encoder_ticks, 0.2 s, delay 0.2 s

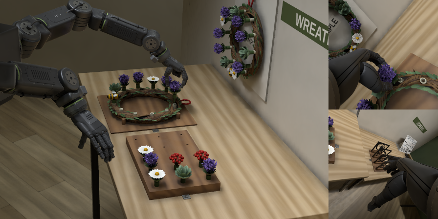R joints 117 23 -117 115 -113 69 -77, 499 -33 207, -1 0 -100, 100 -7 0, 81, tips 13 -10 103, 18 89 104, 3 90 105, -11 90 102, -24 88 86. L joints 55 95 -78 71 97 -32 6, 401 700 103, 0 0 -100, -88 -48 0, 41, tips 9 -12 104, 21 -65 105, 6 -65 106, -9 -36 47, -18 -35 42. Torso joints 766. Base. Camera 1197 -1110 957, -38 82 -44, 90 43 3
3376,2305,714,3356,766,2836,1167,81,13,-10,103,18,89,104,3,90,105,-11,90,102,-24,88,86,2675,3131,1155,2860,3151,1681,2117,41,9,-12,104,21,-65,105,6,-65,106,-9,-36,47,-18,-35,42,766,0,0,2048

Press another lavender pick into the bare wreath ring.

3376,2305,714,3356,766,2836,1166,81,13,-10,103,18,89,104,3,90,105,-11,90,102,-24,88,86,2664,3116,1142,2847,3158,1705,2115,26,19,-59,83,17,-39,97,4,-40,96,-9,-36,47,-18,-35,43,766,0,0,2048
